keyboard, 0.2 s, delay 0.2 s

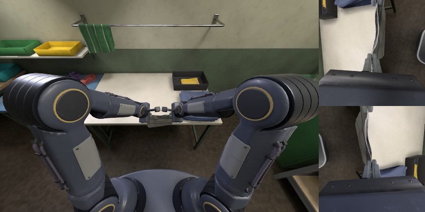R 76 579 430, -23 85 47, -1 -49 87, 3. L -62 578 429, 22 85 48, 1 49 -87, 3. Base. Head 0 49. Camera 1602, 0 75 66, 100 0 0

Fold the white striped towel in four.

R> f7 w9 k5 L> f8 w9 k5
